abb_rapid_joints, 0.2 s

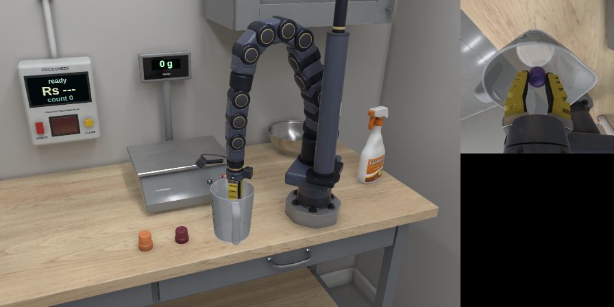R joints -49 9 -1 37 11 3 31, 171 196 117, -1 -2 -100, 16 -99 2, 25. Camera -245 1134 721, 38 -82 -42, -91 -42 1
MoveAbsJ [-49.4,8.7,-1.2,36.6,10.7,3.0,30.7], vmax, fine, tool0;
g_MoveTo 25.4;

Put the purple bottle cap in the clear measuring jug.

MoveAbsJ [-49.4,11.0,-0.4,36.7,10.6,0.5,30.3], vmax, fine, tool0;
g_MoveTo 15.7;
